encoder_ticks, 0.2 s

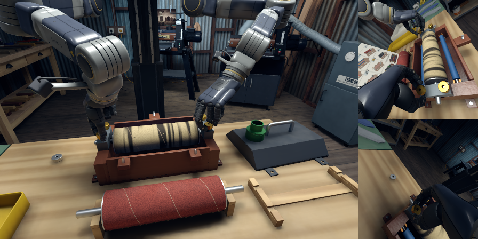R joints 11 82 -102 51 101 -111 -163, 483 -143 125, 0 0 -100, -91 -41 0, 18, tips 15 31 124, 24 64 125, 6 64 125, -10 43 56, -22 42 51. L joints 55 82 -107 92 106 -43 -43, 481 157 122, 1 0 -100, -37 93 0, 28, tips 15 -26 124, 23 -68 126, 7 -68 125, -10 -40 66, -22 -39 59. Torso joints 675. Base. Camera 931 -14 397, -86 16 -48, 18 98 0
2174,2978,892,2623,3198,781,192,18,15,31,124,24,64,125,6,64,125,-10,43,56,-22,42,51,2671,2984,836,3090,3257,1561,1558,28,15,-26,124,23,-68,126,7,-68,125,-10,-40,66,-22,-39,59,675,0,0,2048

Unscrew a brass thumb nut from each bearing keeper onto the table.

2173,2976,892,2620,3196,782,190,3,16,47,119,22,55,122,6,57,122,-11,43,56,-22,42,51,2632,2921,918,2993,3306,1383,1314,19,15,-30,124,23,-62,126,7,-63,125,-10,-40,66,-21,-39,59,677,0,0,2048
